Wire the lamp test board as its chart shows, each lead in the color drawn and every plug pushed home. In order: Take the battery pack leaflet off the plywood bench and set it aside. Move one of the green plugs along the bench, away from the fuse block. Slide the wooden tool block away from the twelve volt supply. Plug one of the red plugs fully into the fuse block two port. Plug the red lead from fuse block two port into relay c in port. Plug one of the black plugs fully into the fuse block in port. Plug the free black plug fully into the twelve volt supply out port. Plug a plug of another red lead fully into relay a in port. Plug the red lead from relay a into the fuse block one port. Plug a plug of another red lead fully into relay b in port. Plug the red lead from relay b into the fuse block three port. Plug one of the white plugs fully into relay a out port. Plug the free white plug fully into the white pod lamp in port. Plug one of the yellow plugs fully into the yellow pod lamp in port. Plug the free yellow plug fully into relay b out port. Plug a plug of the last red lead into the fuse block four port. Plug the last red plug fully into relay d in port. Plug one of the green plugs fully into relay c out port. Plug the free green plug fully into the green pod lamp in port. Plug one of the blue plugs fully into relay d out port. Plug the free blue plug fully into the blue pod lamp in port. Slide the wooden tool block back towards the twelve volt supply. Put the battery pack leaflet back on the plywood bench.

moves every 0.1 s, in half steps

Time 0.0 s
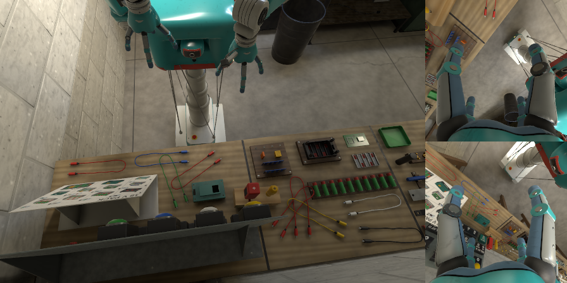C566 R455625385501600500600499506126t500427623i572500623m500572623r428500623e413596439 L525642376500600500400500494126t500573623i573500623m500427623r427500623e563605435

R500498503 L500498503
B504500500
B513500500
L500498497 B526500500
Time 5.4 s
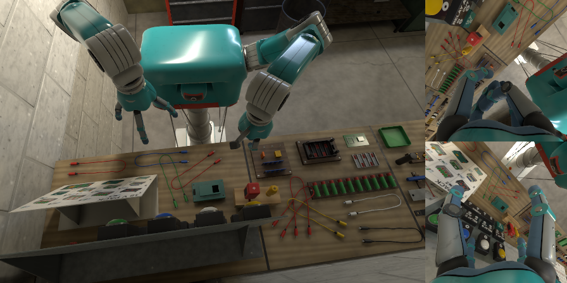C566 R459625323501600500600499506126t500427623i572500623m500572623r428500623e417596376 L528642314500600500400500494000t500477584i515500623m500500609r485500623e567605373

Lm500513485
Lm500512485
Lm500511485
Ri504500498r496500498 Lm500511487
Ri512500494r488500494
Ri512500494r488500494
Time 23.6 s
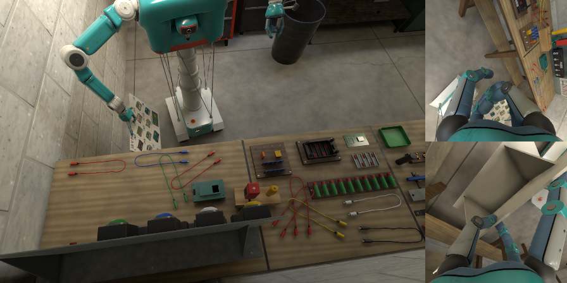C566 R377807422514599502598486516000t500494624i596500609m500504622r405500609e348688436 L576683468510579439540441430000t500478581i515500623m500507599r485500623e602652564

R487534499500506500500m500478484
R494514500
R499500499
hold
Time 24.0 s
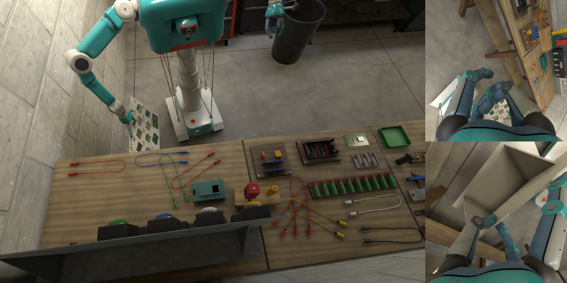C566 R375814421513599502598486513000t500494624i596500609m500504622r405500609e350693436 L576683468510579439540441430000t500478580i515500623m500507598r485500623e602653564

hold
hold
hold
R500498503 L499500501
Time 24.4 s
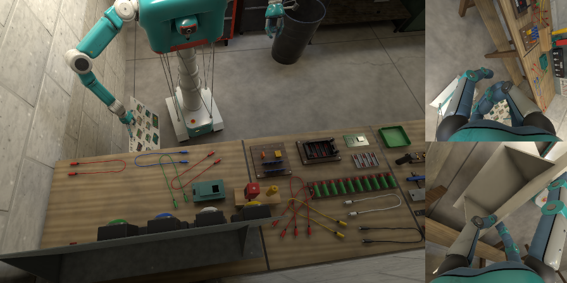C566 R375814421513599502598487513000t500494624i596500609m500504622r405500609e350693436 L576683468510579439540441430000t500478580i515500623m500507598r485500623e602653564

R500506503e490514510 L499508501e497498503
R500516503e483528517 L501518501e496506504
R499526501e482540519 L501528501e499526501
R500536500e483548517 L500536500e501544499
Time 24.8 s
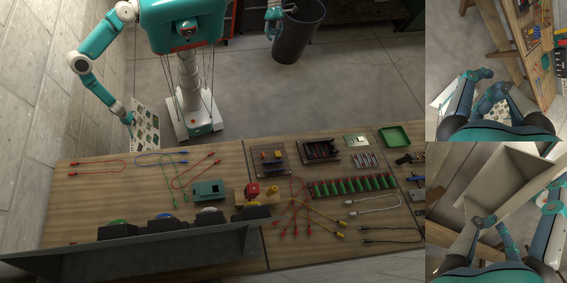C566 R375818422513599502598486513000t500494624i596500609m500504622r405500609e347698439 L576687468510579440540441430000t500478580i515500623m500507599r485500623e602655565

R499546501e486558517 L500546500e504560496
R500550503t500533468m500479485e489560514 L501552501e506566494
R501542501e490552513 L500546503e506566494
R501534501e492544509 L500538503e504560493
